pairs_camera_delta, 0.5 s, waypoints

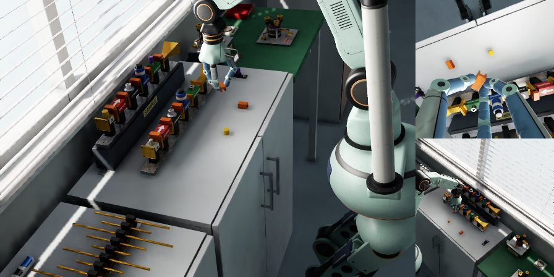R 30 -163 1681, 9 82 57, -93 28 -25, 10, tips 0 -27 146, 5 1 147, -6 2 147. Base. Camera 1002, -9 -81 -58

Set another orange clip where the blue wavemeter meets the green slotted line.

position x=-94 y=-20 z=+63 rotation rx=-3.6 ry=-34.4 rz=-24.1 grip=-1 thumb thumb_x=+0 thumb_y=+7 thumb_z=-2 index index_x=-14 index_y=-5 index_z=-8 middle middle_x=+14 middle_y=-6 middle_z=-8 | base forward=+0 left=+0 turn_left=+0.0
